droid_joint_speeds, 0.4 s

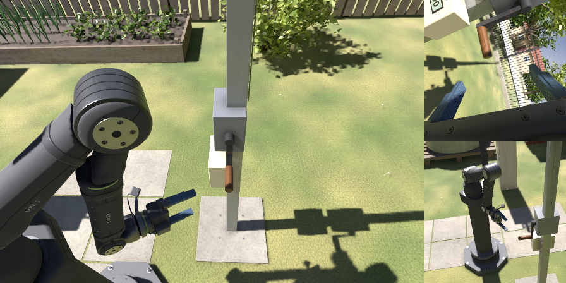R joints -68 65 130 -8 -97 -87, 159 429 813, 24 96 -15, 12 12 98, 110. Camera 467 276 1462, -51 42 -75, 67 74 -4

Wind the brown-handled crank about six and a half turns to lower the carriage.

[-0.20, 0.06, -0.52, 0.22, 0.45, 0.07, 0.00]
